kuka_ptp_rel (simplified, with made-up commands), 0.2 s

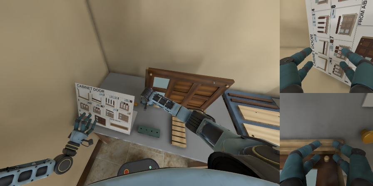R joints 38 19 -55 74 21 -77 -23, 558 -145 803, 32 -14 -94, 39 92 0, 26, tips 19 -21 132, 19 21 131, -19 24 131, -19 -23 131. L joints 51 75 -121 115 89 65 -32, 412 248 936, 92 -38 0, 0 0 -100, 66, tips 18 41 131, 19 -41 131, -19 -41 131, -19 41 131. Torso joints 768. Base. Camera 130 -11 1463, 63 -10 -77, -16 -99 0

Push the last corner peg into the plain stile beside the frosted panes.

R: PTP_REL {A1 -1.27, A2 1.64, A3 0.10, A4 2.81, A5 -0.09, A6 -0.61, A7 0.61}
R: GRIP(25.3)
R: SET_middle({middle_x 0.0, middle_y -1.8, middle_z 0.1})
L: GRIP(65.8)
